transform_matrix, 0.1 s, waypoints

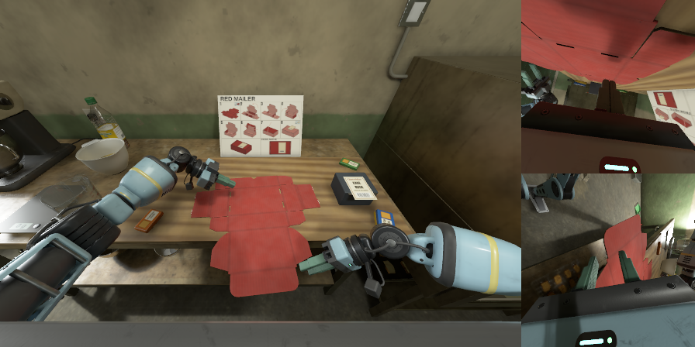R 302 -130 920, -8 78 -62, -7 61 79, 38. L 598 112 946, 0 -82 -58, 100 1 -1, 0. Base. Head 0 42. Camera 123 0 1429, 74 0 -67, 0 -100 0
right matrix: -0.995 -0.065 -0.078 0.302 -0.102 0.613 0.784 -0.130 -0.003 0.787 -0.616 0.920; gripper: 0.038
left matrix: -0.015 1.000 0.003 0.598 0.577 0.011 -0.817 0.112 -0.817 -0.010 -0.577 0.946; gripper: 0.000
base: 0.000 0.000 0.000
head: 0.000 0.733

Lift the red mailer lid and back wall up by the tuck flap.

right matrix: -0.995 -0.064 -0.076 0.301 -0.099 0.611 0.786 -0.129 -0.003 0.789 -0.614 0.902
left matrix: -0.014 1.000 0.005 0.599 0.580 0.012 -0.815 0.113 -0.815 -0.009 -0.580 0.937; gripper: 0.005
base: 0.001 0.000 0.000
head: 0.010 0.731
